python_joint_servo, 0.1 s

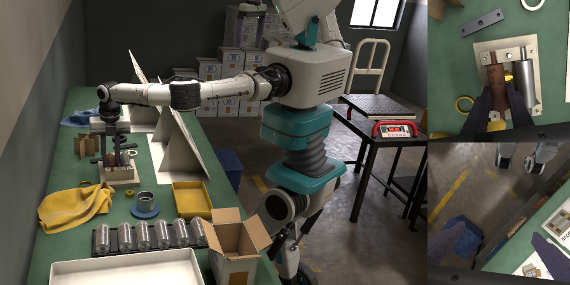R joints 143 26 -114 86 -44 97 -127, 420 -133 397, 0 0 -100, 0 100 0, 128. L joints 111 85 -124 79 -85 77 -36, 384 602 61, 0 0 -100, -49 -87 0, 29. Torso joints 356. Base. Camera -694 1315 769, 59 -68 -43, -72 -68 9
right.servo_j([2.494, 0.450, -1.990, 1.498, -0.772, 1.694, -2.222])
right.gripper.move(0.128)
left.servo_j([1.929, 1.480, -2.163, 1.380, -1.490, 1.344, -0.626])
left.gripper.move(0.029)
torso.move(0.356)
base.move(0.000, 0.000, 0.000)

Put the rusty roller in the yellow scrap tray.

right.servo_j([2.495, 0.454, -1.990, 1.502, -0.772, 1.694, -2.221])
left.servo_j([1.960, 1.495, -2.131, 1.396, -1.513, 1.402, -0.618])
left.gripper.move(0.001)
